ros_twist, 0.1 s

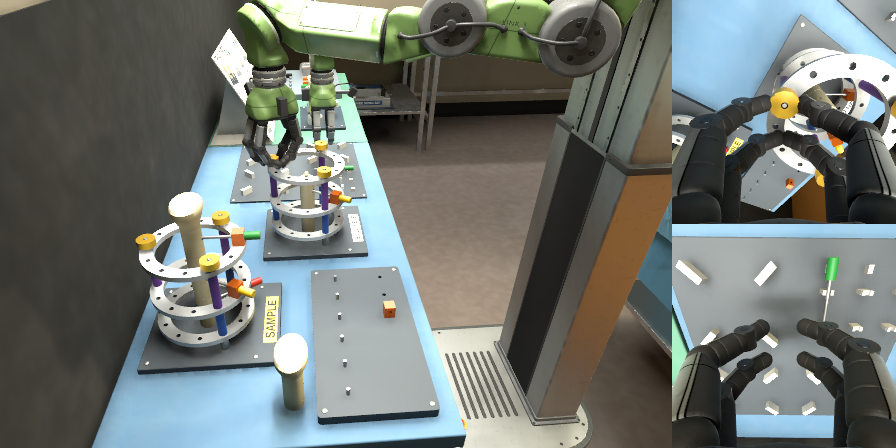R 469 -333 75, 0 0 -100, -3 100 0, 24, tips 18 -20 147, 18 20 146, -18 21 146, -18 -20 146. L 578 14 172, 0 1 -100, -86 -51 0, 20, tips 19 18 146, 18 -18 146, -18 -6 142, -18 5 142. Base. Camera 524 856 564, -6 -84 -54, -100 8 0

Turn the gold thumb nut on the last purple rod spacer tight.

right_twist: {linear: {x: 0.000, y: 0.000, z: 0.000}, angular: {x: 0.00, y: 0.00, z: 0.00}}
right_gripper: {position: 0.025}
right_thumb: {thumb_x: 0.000, thumb_y: 0.000, thumb_z: 0.000}
right_index: {index_x: 0.000, index_y: 0.000, index_z: 0.000}
right_middle: {middle_x: 0.000, middle_y: 0.000, middle_z: 0.000}
right_ring: {ring_x: 0.000, ring_y: 0.000, ring_z: 0.000}
left_twist: {linear: {x: 0.035, y: 0.005, z: -0.001}, angular: {x: 0.01, y: 0.01, z: -2.11}}
left_gripper: {position: 0.005}
left_thumb: {thumb_x: 0.000, thumb_y: 0.012, thumb_z: 0.006}
left_index: {index_x: 0.000, index_y: 0.000, index_z: 0.000}
left_middle: {middle_x: 0.000, middle_y: -0.011, middle_z: 0.001}
left_ring: {ring_x: 0.000, ring_y: 0.010, ring_z: 0.005}
cmd_vel: {linear: {x: 0.000, y: 0.000}, angular: {z: 0.00}}
